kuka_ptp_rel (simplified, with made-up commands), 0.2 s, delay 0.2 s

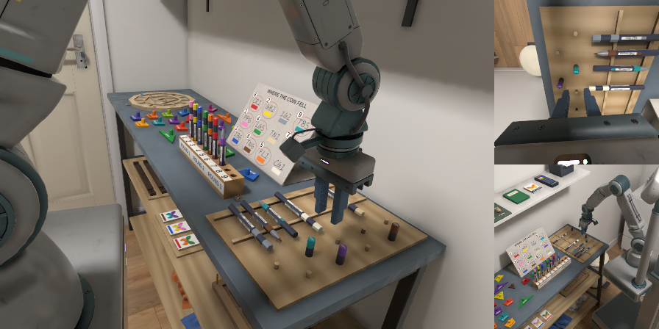R joints -22 25 -13 120 13 29 -16, 504 93 96, 12 4 -99, -27 96 1, 26. Torso joints 518. Base. Camera 202 -280 391, 33 84 -43, 94 -33 7

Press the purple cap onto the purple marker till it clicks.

PTP_REL {A1 0.32, A2 2.34, A3 -0.87, A4 -1.22, A5 1.28, A6 0.65, A7 -0.94}
